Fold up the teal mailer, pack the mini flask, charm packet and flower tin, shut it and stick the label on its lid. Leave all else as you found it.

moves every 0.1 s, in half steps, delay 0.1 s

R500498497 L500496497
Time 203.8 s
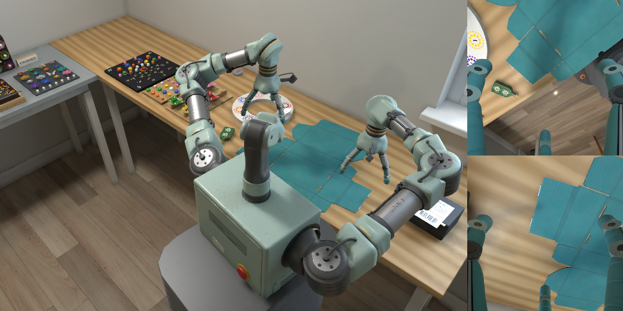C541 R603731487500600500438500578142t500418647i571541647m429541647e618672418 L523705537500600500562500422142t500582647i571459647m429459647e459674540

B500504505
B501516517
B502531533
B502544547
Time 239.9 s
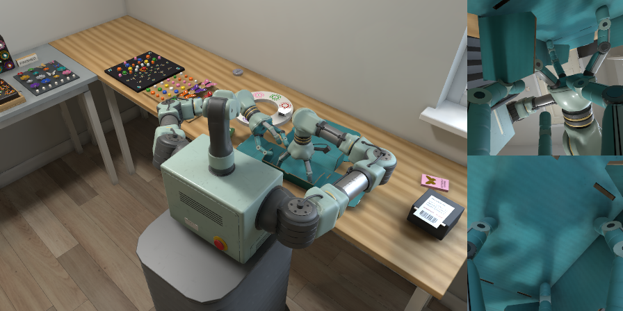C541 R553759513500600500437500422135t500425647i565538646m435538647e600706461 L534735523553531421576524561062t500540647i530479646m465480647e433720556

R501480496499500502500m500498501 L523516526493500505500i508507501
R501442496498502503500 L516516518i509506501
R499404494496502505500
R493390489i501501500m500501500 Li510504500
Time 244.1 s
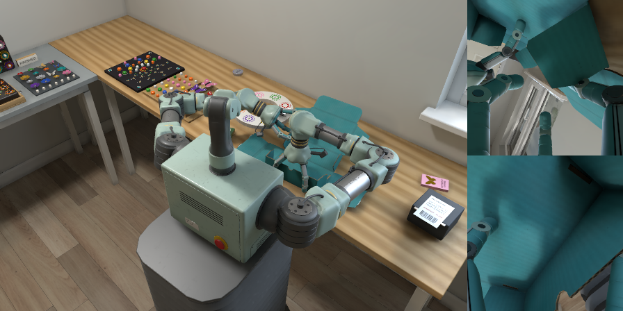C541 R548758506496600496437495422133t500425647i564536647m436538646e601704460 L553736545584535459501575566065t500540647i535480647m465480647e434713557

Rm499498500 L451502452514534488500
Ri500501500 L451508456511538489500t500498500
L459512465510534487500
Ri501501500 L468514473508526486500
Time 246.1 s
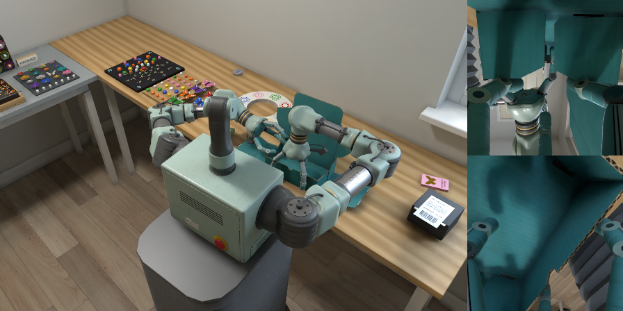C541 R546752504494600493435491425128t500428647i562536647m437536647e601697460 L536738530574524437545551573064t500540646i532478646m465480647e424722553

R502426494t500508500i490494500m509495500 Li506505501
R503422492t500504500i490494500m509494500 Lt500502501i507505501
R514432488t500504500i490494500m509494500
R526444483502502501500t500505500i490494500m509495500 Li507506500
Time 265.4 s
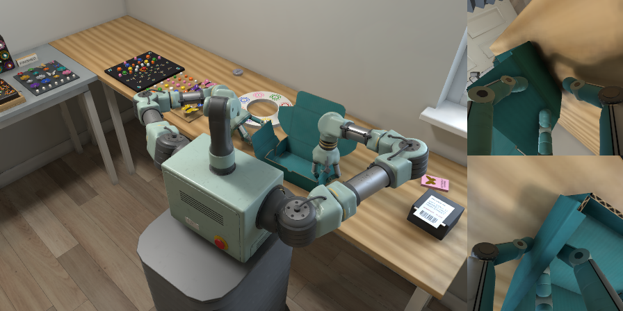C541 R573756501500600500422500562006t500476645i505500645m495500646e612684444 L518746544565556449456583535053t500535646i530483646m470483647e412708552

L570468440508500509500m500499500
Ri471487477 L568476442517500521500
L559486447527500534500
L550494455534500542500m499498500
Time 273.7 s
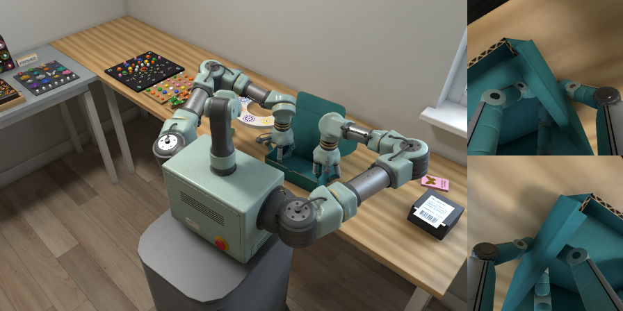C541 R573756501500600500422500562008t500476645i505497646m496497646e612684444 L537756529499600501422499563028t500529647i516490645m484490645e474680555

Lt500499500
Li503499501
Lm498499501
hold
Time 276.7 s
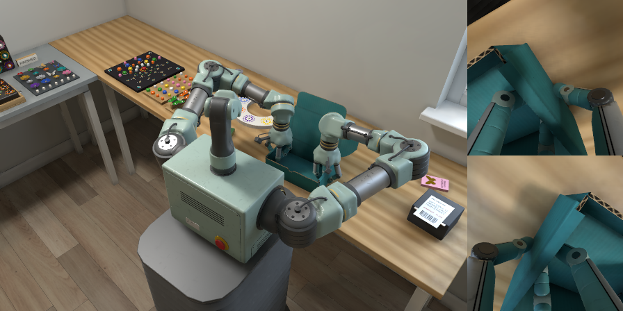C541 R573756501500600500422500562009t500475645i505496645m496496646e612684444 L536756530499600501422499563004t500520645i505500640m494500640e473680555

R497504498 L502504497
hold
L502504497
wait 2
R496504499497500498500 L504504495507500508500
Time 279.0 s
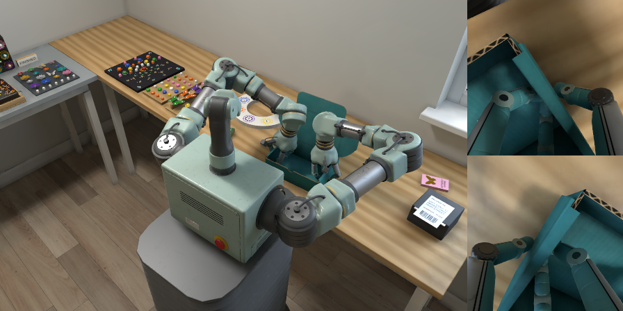C541 R573757501508600495422509562009t500475645i506497646m495497646e609681449 L536758530483598514424478561007t500520645i506497641m493498641e486675549

Lm501500500
Rt500506498m514498492 Lt500493498
Rt500505499i488497494m512497494 Lm501500500
R498504499t500502500i495499498m505499498 L500500497t500495498i502498501m499498501
Rt500499500i501500500m500501500 Lt500500499i509495503m492494503
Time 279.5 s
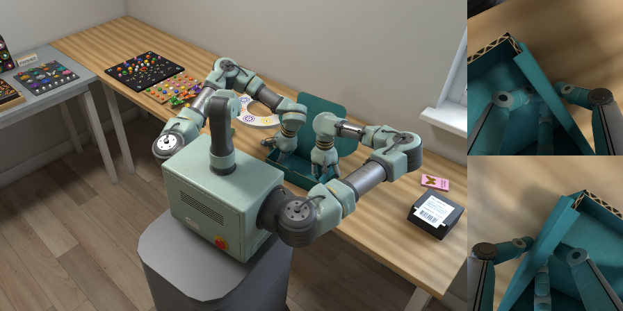C541 R573757501507600495422509562009t500475645i506497646m495497646e609681449 L536758530483598514424478561009t500521646i507497642m493497642e486676549

R500502497t500499500i501501500m499501500 L500498497t500504500i514492504m486492504
R501500496t500498499i502501499m498501499 Lt500504501i514492504m486493504
R502500494t500497499i503502499m497501499 Lt500504501i512494503m489494502
R504500495t500491500i513510499m487509499 L496496499t500502501i510495503m491495502
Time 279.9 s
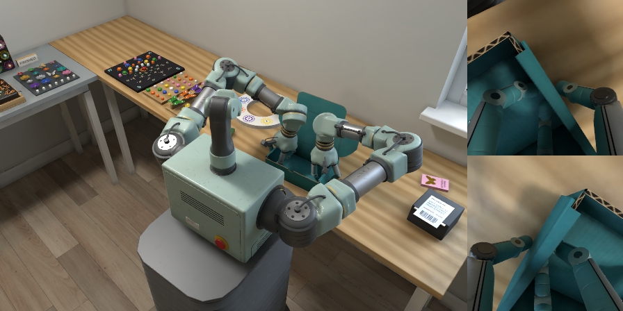C541 R573757501507600495422509562012t500473646i508498647m493498647e609682449 L537758530484598514424479561027t500525646i517490645m483490645e486675549

Rt500493501i519515499m480515499 Lm493496502
R502500497t500497501i519516499m480516499 L496498499t500499500i508496502m494497502
Rt500502501i514512499m485513499 Lm496498501
Rt500505501i507507500m491508499
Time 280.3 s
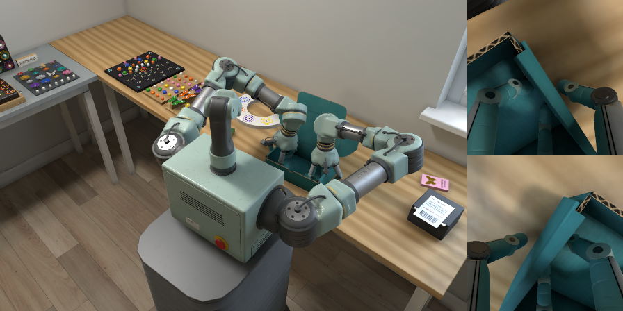C541 R574758500507600495422509562042t500465646i523512645m477512645e610682448 L536758530484598514424479561037t500527647i523486646m477486647e486675549

R500498497t500506500i499500501m496504500
Rt500506500i496497502m502499501 Li504499502m499499501
Ri494495502m507495502
Ri494495501m507494501 Li503500502m500500501
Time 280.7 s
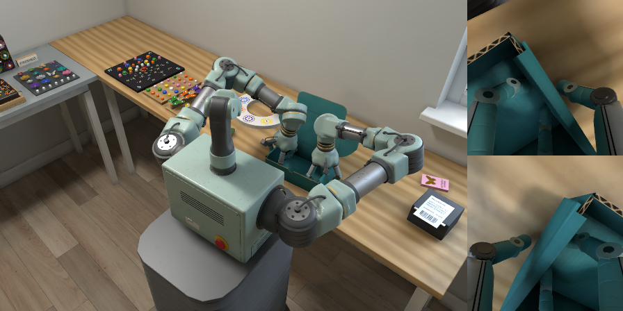C541 R574758500507600495422509562049t500472646i528518646m470520645e610682448 L536757530484598514424479561039t500526647i524486647m475486647e486675549

Rt500501500i494495500m506495501 Li503500501
Ri495495499m504496500 Li502500501
Rm503497500 Lm501500500
Ri497496500
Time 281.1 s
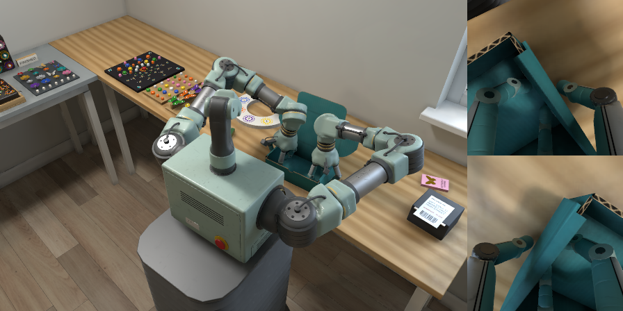C541 R574758500507600495422509562037t500474646i523514647m476514647e610682448 L537757530484598514424479561039t500526647i524486647m475486647e486675549

Ri498497500m502498500 Li501501501m501501500
Rt500499500i499498500m501499500 Lt500501500i501500500m501500499
Rt500491500i508503500m492504500 Lt500504500i505499500m498499499
Rt500486500i515507499m485507499
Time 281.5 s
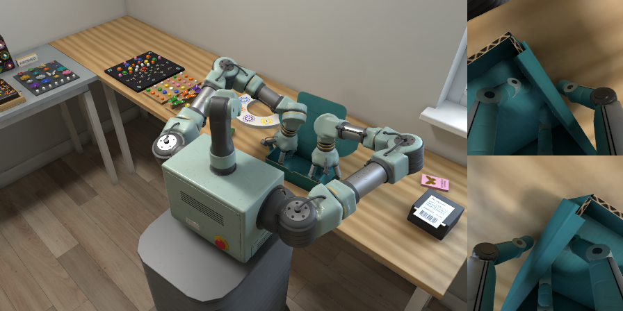C541 R574758500507600495422509562034t500474646i521512647m478513647e610682448 L537757530484598514424479561038t500526647i524486647m476486647e486675549

Ri517508499m484508499 Li505498500
Ri515507499m487507499
Ri510505499
Ri506503500m499501500
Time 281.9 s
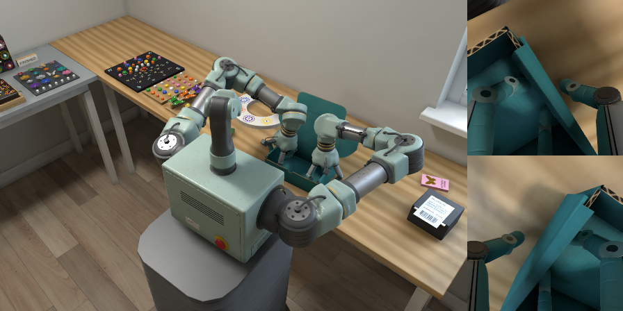C541 R574758500507600495422509562069t500460646i537521646m461522646e610682448 L536757530484598514424479561044t500530647i527485646m475485646e486675549

R498496499502500501500i503501500m504498501 L499496502495500493500i502498501
R498496499503500505500i500499501m505498501 L502492507488500483500m499500501
R497494500505500507500i498498501m505498501 L504488511480500474500i501498501
R497494500507500508500i495497501m504498500 L506484512476500469500i498500500
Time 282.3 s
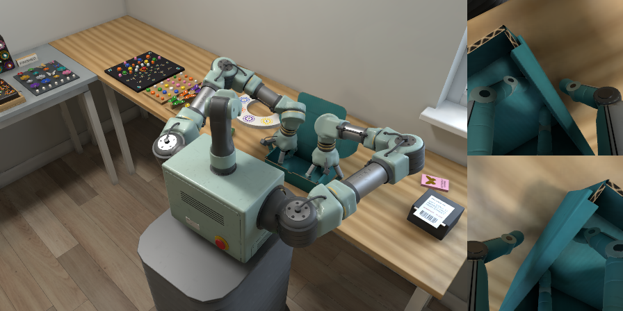C541 R574758500506600496422507562071t500460646i541523646m463522647e610682447 L537757530487599511423483562046t500530647i529484647m474484646e483676551

R497494500507500508500i494497500 L504484511475500467500i497501500m499501500
R498494499507500508500i494497500m500499500 L504484511475498467500m499502500
L504486508480498474500
Ri497498500
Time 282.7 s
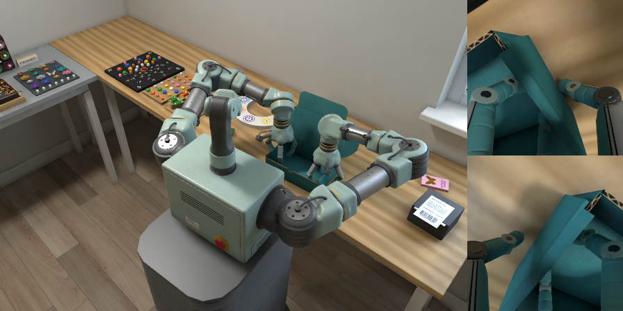C541 R574757501501600500422501562064t500460646i535521647m466520647e612684444 L539755532508600494422510562045t500530647i527484647m473484647e467683557

Ri498498500 Lm500502499
hold
hold
Ri500498500 L498498499
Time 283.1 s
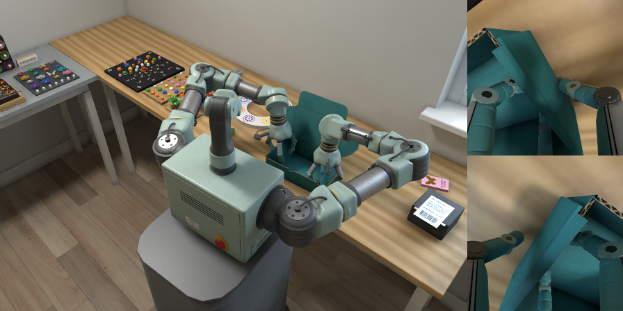C541 R574757501500600500422500562063t500460646i533520647m465520647e612684443 L539754532512599491423515562045t500530647i526484647m473485647e465684558

Lm501502500
L497498500
Ri501499500 L497498500
hold
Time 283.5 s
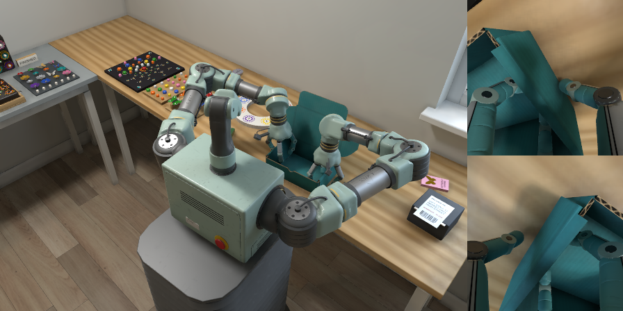C541 R574757501500600500422500562063t500460646i533520647m465520647e612684443 L539754532512599491423515562045t500530647i526484647m474485647e465684558

hold
R500492497i501499499 Lt500499500i499501500m502502500
R495458493 L500498500500502500500t500494500i495503500m505503500
R492420491i501499500e497454490 L502498501500504500500
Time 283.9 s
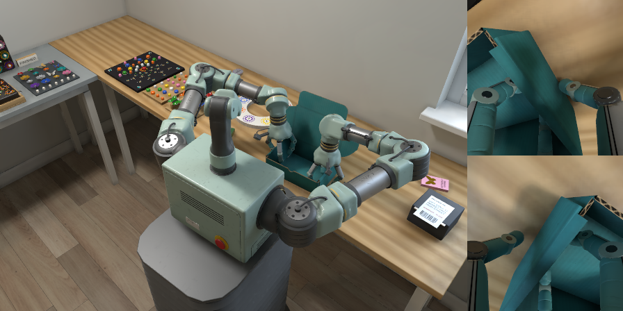C541 R574756500500600500422500562063t500460646i534520646m465520647e612683443 L539754532512599491423515562041t500528647i525485647m475486647e465684558

R484394488i501499500 Lt500494500i495503500m505503500
R477394487502498501500i501499500 L501498498t500500499i494504499m506503499
R457414494506490502500 Li494504499m506504499
R434438499513478505500i500501500 Li494504499m500501499
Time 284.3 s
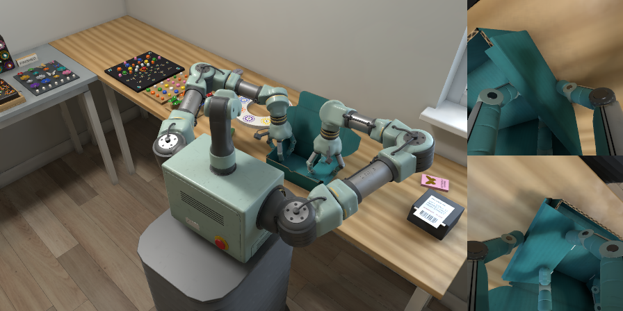C541 R571740499500600501421499562064t500460646i535519646m465520647e611674441 L539754533512599491424515563033t500526647i520487647m480488647e466684558

R409466505527456508500 Li495504500
R395480507541440509500 Li495504500
R389490509551428507500 Lt500499500i495504499m499500500
R389494515554426502500 Li494505499
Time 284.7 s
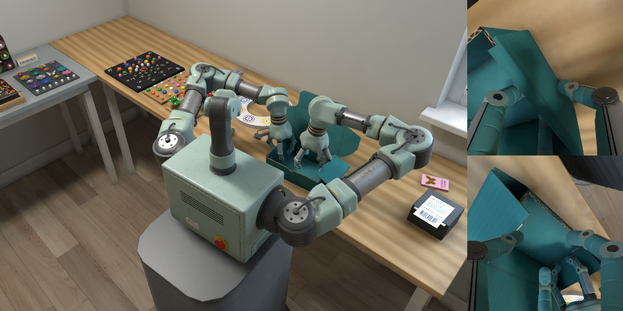C541 R556734501494598517408487538064t500460646i535520646m465520647e610672442 L539754533512599491424515563031t500527647i516490648m479488646e466684558

R393502526556426496500 L498498499i494505499
R401508539556432493500 Lt500499500i494505499
R421510542543450493500e483584545 L497498500i493505499
R441508540528470497500 L497498500i493505498
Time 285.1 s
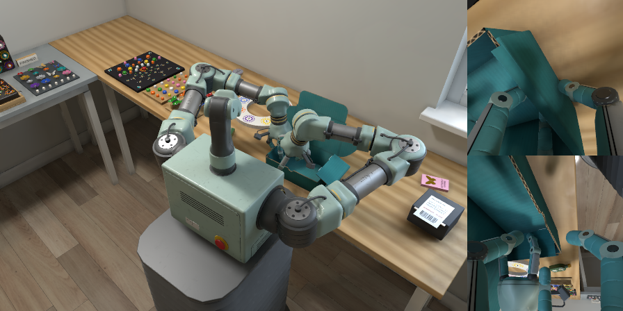C541 R538734506482588543402485491064t500460646i535520646m465519647e610684448 L539754533512599491424515563029t500528647i512492648m479488646e466684558

R467504525 Li493506498
R486502512506496499500 Lt500494498i493506496m504502499
Lt500485494i484512489m515509493
L498498499t500476489i475517479m525514485
